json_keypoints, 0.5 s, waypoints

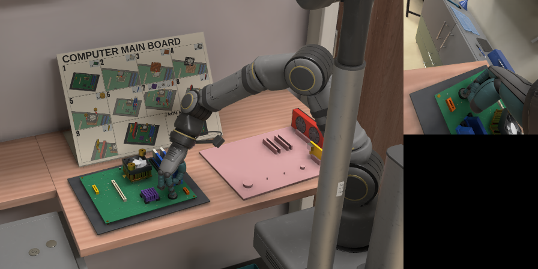R 312 341 902, 0 0 -100, -44 90 0, 0, tips 18 37 68, 14 40 105, 5 36 63. Base. Camera -859 780 1831, 78 -34 -52, -40 -92 1
{"arm": {"points": [312.4, 341.0, 1021.7, 316.7, 331.9, 901.7, 307.9, 349.9, 901.7], "thumb": [18.2, 37.1, 68.0], "index": [14.4, 40.5, 104.7], "middle": [4.7, 36.3, 63.0]}, "base": [0.0, 0.0, 0.000]}

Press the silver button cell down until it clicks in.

{"arm": {"points": [311.5, 340.6, 1014.6, 316.0, 331.3, 894.6, 307.4, 349.4, 894.6], "thumb": [18.5, 37.1, 67.4], "index": [14.6, 41.2, 105.3], "middle": [4.7, 36.3, 62.9]}, "base": [0.0, 0.1, 0.000]}
